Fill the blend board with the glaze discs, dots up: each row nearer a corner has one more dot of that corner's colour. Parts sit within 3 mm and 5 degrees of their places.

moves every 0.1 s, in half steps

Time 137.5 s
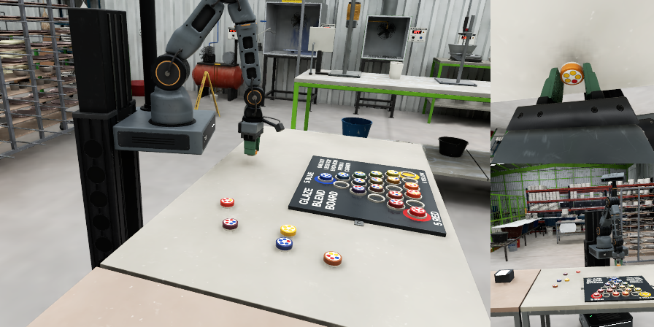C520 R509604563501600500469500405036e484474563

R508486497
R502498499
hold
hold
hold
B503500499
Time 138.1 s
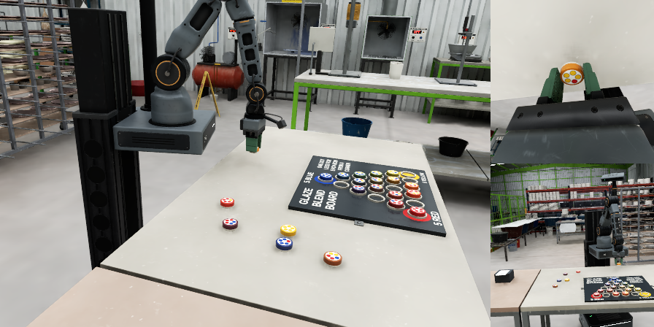C520 R510603563500600500469500405036e483473563

B514500496
B529500492
R504502499501500502500 B543500488
B552499486
B559499484
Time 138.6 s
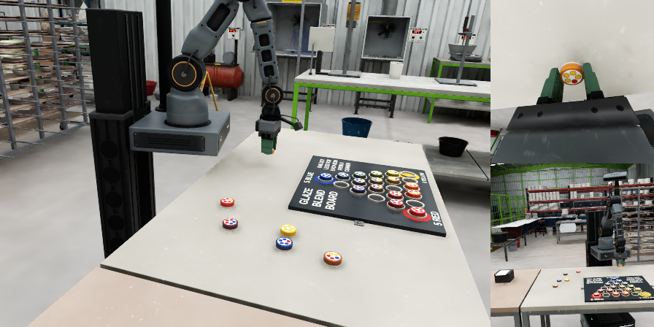C520 R526603559500600500466500406036e499473560

B561499484
B559499486
B552499487
B542500490
B528500493
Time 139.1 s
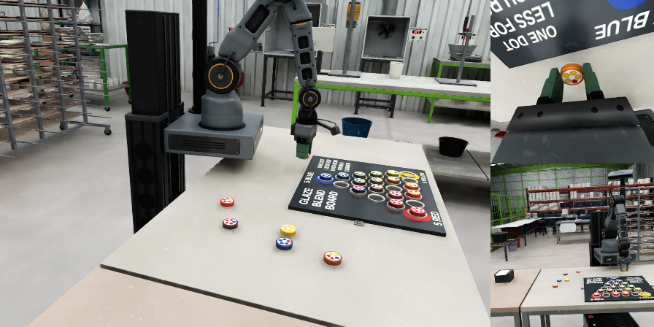C520 R554603551500600500462500408036e527473553

B513500496
hold
hold
hold
hold
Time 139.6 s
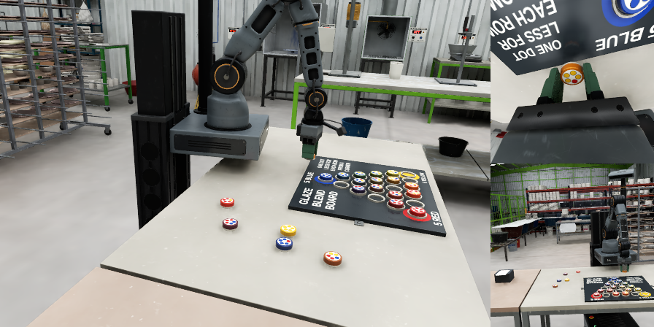C520 R557603550500600500461500408036e530473552

hold
R517494493
R539490486500498500500
R567492477
R588496470500498500500
